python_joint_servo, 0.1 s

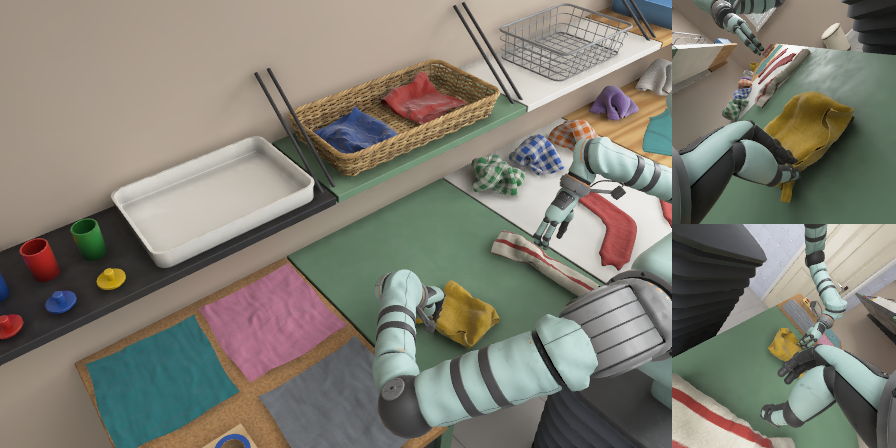R joints 32 44 -24 117 109 -100 -8, 392 -141 133, 0 0 -100, 1 100 0, 40, tips 12 13 104, 18 66 105, 3 66 105. L joints 36 52 -45 97 102 -60 -32, 447 161 28, 2 -8 -100, -20 98 -8, 0, tips 12 -30 106, 19 -40 105, 3 -39 106. Torso joints 237. Base. Camera -146 796 1028, 64 -42 -65, -58 -81 -4
right.servo_j([0.551, 0.770, -0.416, 2.047, 1.897, -1.738, -0.136])
right.gripper.move(0.040)
right.move_thumb(0.012, 0.013, 0.104)
right.move_index(0.018, 0.066, 0.105)
right.move_middle(0.003, 0.066, 0.105)
left.servo_j([0.626, 0.901, -0.779, 1.697, 1.783, -1.045, -0.558])
left.gripper.move(0.000)
left.move_thumb(0.012, -0.030, 0.106)
left.move_index(0.019, -0.040, 0.105)
left.move_middle(0.003, -0.039, 0.106)
torso.move(0.237)
base.move(0.000, 0.000, 0.000)

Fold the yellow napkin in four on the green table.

right.servo_j([0.551, 0.769, -0.416, 2.046, 1.897, -1.738, -0.136])
right.move_thumb(0.013, 0.014, 0.104)
right.move_index(0.018, 0.065, 0.105)
right.move_middle(0.003, 0.065, 0.105)
left.servo_j([0.652, 0.909, -0.784, 1.714, 1.799, -1.067, -0.523])
left.move_thumb(0.014, -0.050, 0.098)
left.move_index(0.016, -0.028, 0.099)
left.move_middle(0.004, -0.033, 0.103)
